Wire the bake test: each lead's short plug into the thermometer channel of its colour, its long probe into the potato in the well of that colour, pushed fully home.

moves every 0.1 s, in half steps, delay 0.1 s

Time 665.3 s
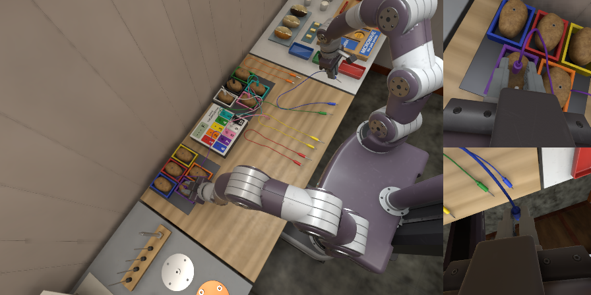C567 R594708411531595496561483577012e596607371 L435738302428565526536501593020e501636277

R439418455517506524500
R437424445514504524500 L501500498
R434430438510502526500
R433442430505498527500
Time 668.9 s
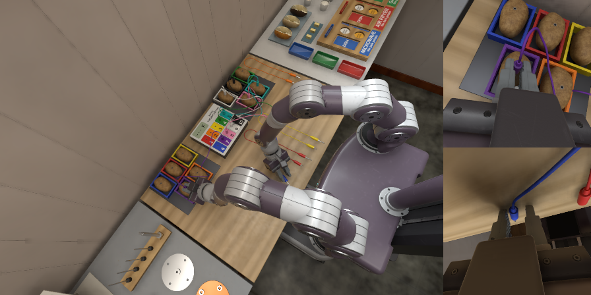C567 R541752314538578450579500561026e544644340 L435739301428565527536501593011e501637278

R509462512502482507500
R520448533504476511500
R534438557504474514500 L503498500500500500500
R545444579506474512500
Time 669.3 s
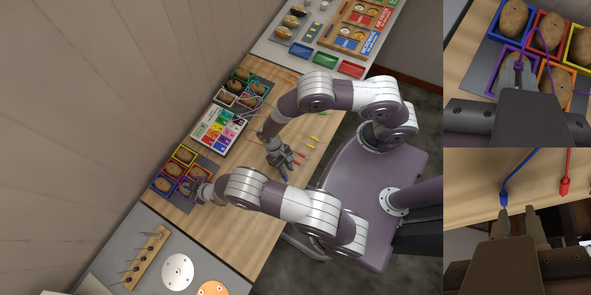C567 R544743319539582458570504572026e548635340 L435739301428564527536501593011e501637278

R552456589507476511500
R555466595507478511500
R557474599507480508500
R557482599508482503500
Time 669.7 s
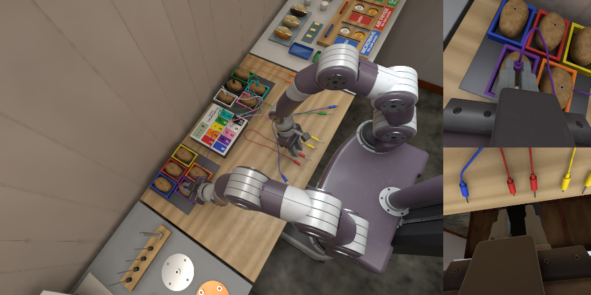C567 R555734339537587468556507582026e559622348 L435739301428564527536501593011e501637278

R557488599508484503500
R559492600507484501500
R559496600507484498500
R558500601505484497500
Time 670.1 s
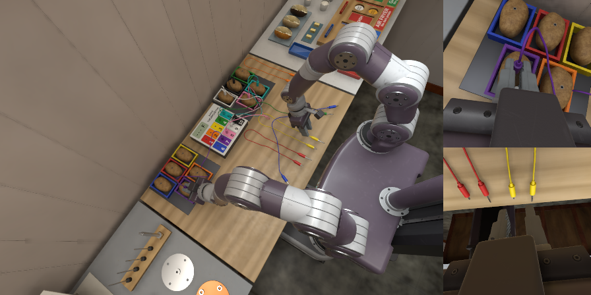C567 R568732361538589475546504588026e568618359 L435739301428564527536501593011e501637278

R558504601505484497500
R559510600505482494500
R557516596502480491500
R548526581502480491500
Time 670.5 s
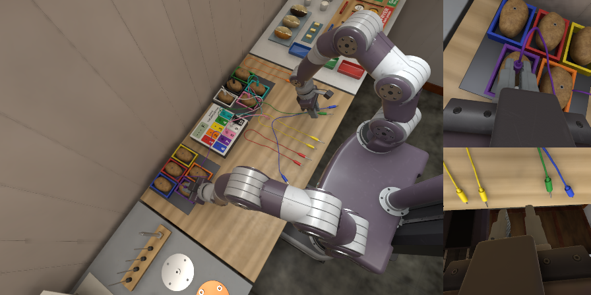C567 R580733382543588482535502594026e575620370 L435739302428565526536501593011e501637278

R537534563501480493500
R521522535501486496500
R507508511
Re479496517
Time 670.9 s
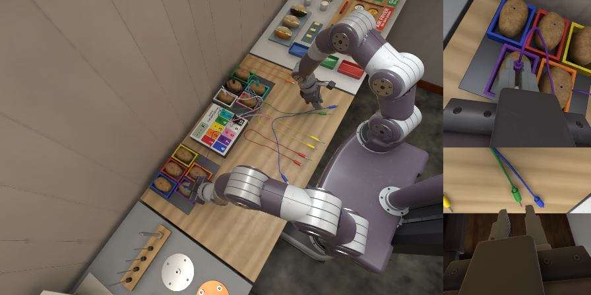C567 R586738394549586486525501597026e576626379 L435739302428565526536501593011e501636277

R502500497501500498500
R501498498
hold
R504504498
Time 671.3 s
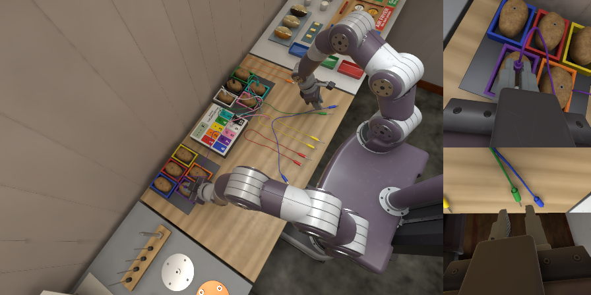C567 R586738394549586487525500597026e575626379 L435739302428565527536501593011e501637278

R522528492499494492500
R538550487498490483500
R534558489496488482500
R525552491497488485500
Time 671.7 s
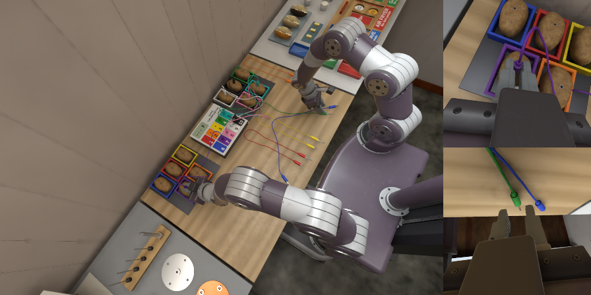C567 R591746392557581488520500598026e573632381 L435739302428565527536501593011e501637278

R512534494
R504516498
hold
hold
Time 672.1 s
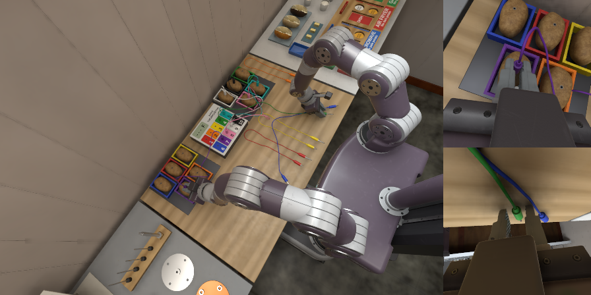C567 R593752391562578490516500599025e569641383 L435739302428565527536501593011e501636278

R503502500500498500475
hold
hold
hold
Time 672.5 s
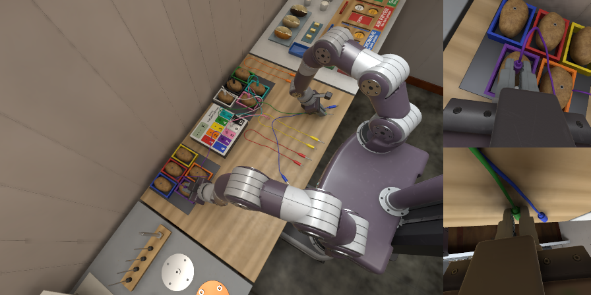C567 R593752391562578490515500599012e569641383 L435739301428565527536501593011e501637278

hold
hold
R495484503502508507500 L503498500500500500514
R487466510506514512500
R474448517509520517500
